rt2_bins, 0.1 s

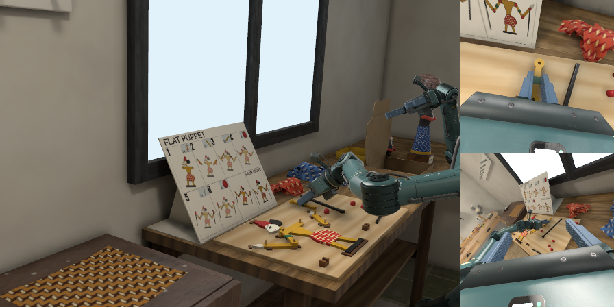R 348 -213 319, 68 67 -29, 55 -73 -40, 110. L 581 70 35, 69 -18 -70, -25 -97 0, 17. Base. Camera 194 1544 514, 39 -89 -22, -91 -41 4

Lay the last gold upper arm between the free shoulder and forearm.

0 128 128 128 128 128 128 0 125 133 137 128 128 139 255 128 128 128
